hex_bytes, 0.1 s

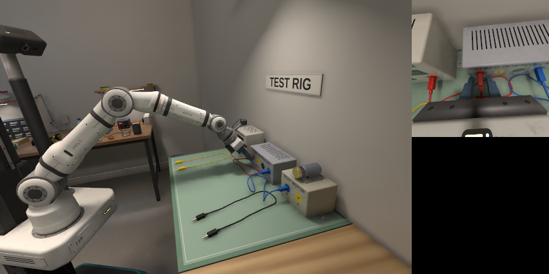R 160 385 788, 61 78 13, 22 -1 -98, 28. Camera 442, -3 33 94, 100 9 0

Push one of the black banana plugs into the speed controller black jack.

7F58267547FF80E825BE1
